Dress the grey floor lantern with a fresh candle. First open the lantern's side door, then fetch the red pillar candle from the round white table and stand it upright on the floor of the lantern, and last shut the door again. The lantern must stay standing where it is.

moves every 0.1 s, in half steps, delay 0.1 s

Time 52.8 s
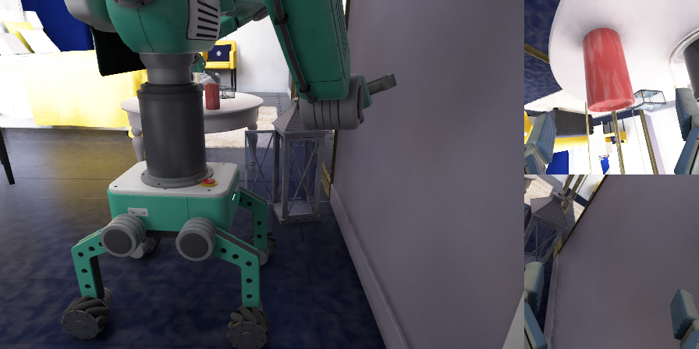C522 R542524413538507592585458468116e487458316 L431541637523571567405500532112e491464617

hold
L503504507500500500497
L509518520
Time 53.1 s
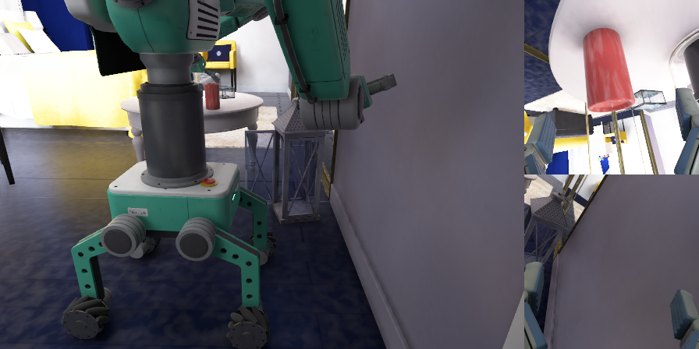C522 R542524413538507592585458468116e487458316 L431541637523571567405500532112e491464617

L513534530500500500493
L518546539
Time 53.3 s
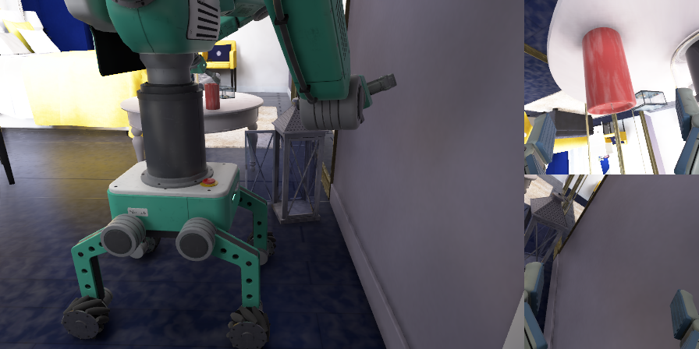C522 R542524413538507592585458468116e487458316 L432543639523571567405500532111e491464616

L518546541500498500490
L515538535
